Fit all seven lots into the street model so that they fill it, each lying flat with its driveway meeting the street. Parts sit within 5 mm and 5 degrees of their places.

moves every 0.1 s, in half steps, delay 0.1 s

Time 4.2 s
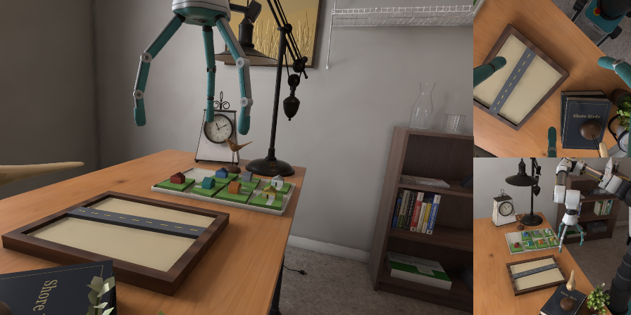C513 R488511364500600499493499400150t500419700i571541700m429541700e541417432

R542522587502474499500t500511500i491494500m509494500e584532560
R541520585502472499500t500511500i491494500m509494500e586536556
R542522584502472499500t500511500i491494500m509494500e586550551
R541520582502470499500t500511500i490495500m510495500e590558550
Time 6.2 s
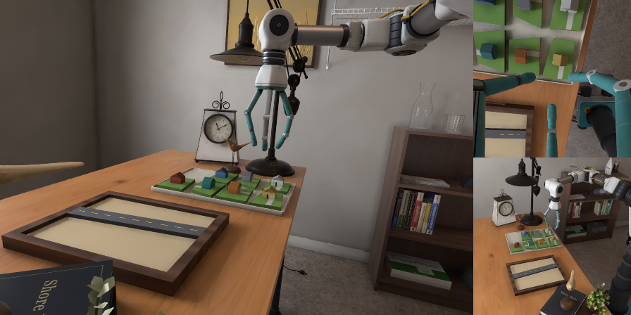C513 R522531438500600499579499438058t500464700i531517699m469517699e609451449

R541520585503470501500e547524486
R541522585502472499500
R541524585502474499500
R540528583502474499500
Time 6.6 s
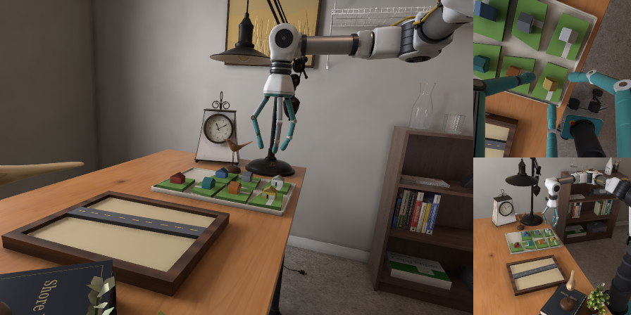C513 R529535453500600499588500453058t500464700i531517699m469517699e618455447

R540538579503476501500
R535550570501480502500e515508494
R528568557501486502500e504508498
R521578543e492504502
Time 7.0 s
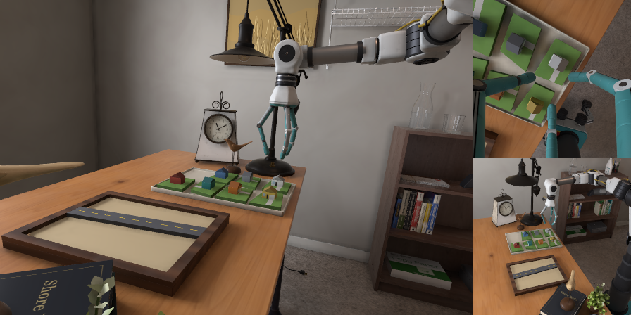C513 R536545468500600499594500466058t500464700i531517699m469517699e622457446

R513570525502496499500e485492506
R507552510e483486507
R504530500e485488506
Re495490503
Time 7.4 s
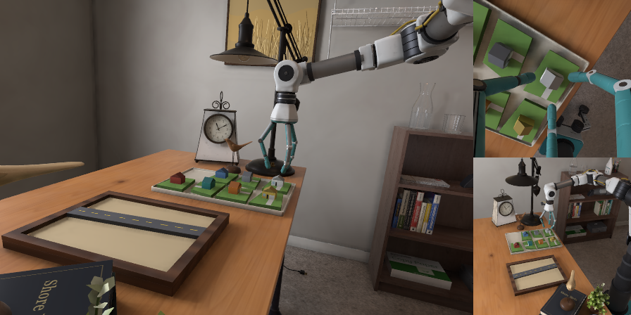C513 R538555471501600500595499468058t500464700i531517699m469517699e620456446

R501500497501500502500
hold
hold
R500512496t500503500i497499500m503499500
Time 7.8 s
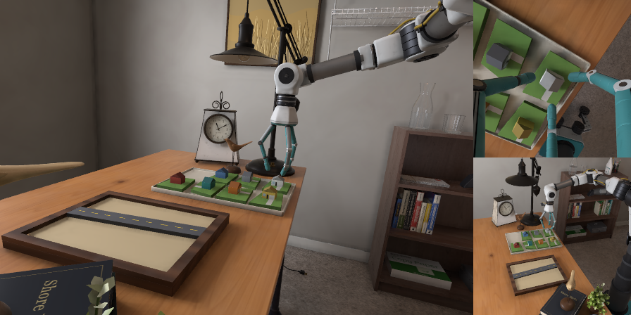C513 R538556472500600500595500468058t500464700i531517699m469517699e620454447

R498530496t500505500i496498500m504498500e477488508
R498544496t500505500i496498500m504498500e467482511
R498546496t500506500i496497500m504497500e465478512
R501538497501498502500t500506500i496497500m504497500e472484508
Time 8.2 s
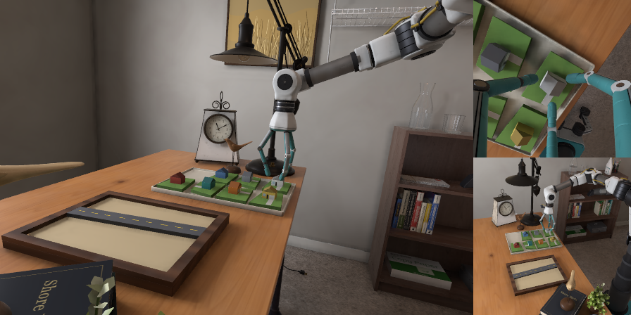C513 R537562471500600500595500468047t500470700i526515700m474515700e616452448

R501526497t500506500i496498500m504497500
Rt500506500i496498500m504498500
Rt500506500i496498500m504498500
R503498496t500506500i496498500m504498500
